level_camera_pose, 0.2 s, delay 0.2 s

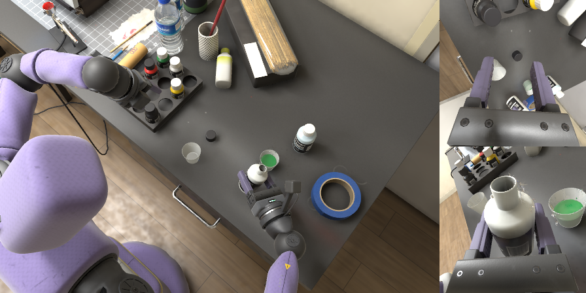R 76 839 305, -39 12 91, 89 31 34, 43. L -157 755 455, 30 91 29, 74 -41 53, 42. Camera 920, 0 91 41, 100 0 0
R519710326461512591589531534043 L461689364530591529574459553042

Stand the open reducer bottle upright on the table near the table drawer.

R526715320453515587588506547037
